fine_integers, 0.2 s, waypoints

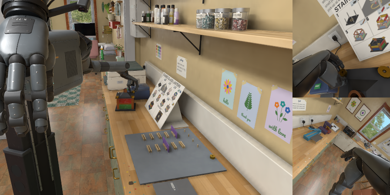R 479 -500 530, -1 0 -100, 50 -87 0, 96, tips 17 -13 122, 29 106 123, 6 107 125, -18 107 121. L 69 848 122, 0 0 -100, -63 -78 0, 28, tips 16 -24 124, 26 -69 125, 6 -68 124, -13 -40 62. Base. Camera 740 -762 660, -31 89 -32, 94 33 0
47877,-49970,53045,-30317,-8143,133,9600,1687,-1272,12193,2906,10596,12350,560,10700,12461,-1797,10679,12108,6924,84796,12223,29593,-10498,-5,2819,1645,-2383,12387,2554,-6908,12451,560,-6796,12399,-1317,-3997,6239,0,0,0

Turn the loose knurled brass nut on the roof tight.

47871,-50031,53019,-30313,-8166,86,9600,1682,-1266,12195,2905,10593,12350,560,10697,12462,-1797,10676,12109,7059,84764,12219,31031,-4794,-1,2763,1647,-2549,12362,2583,-6868,12455,560,-6826,12402,-1331,-4011,6558,0,2,-5
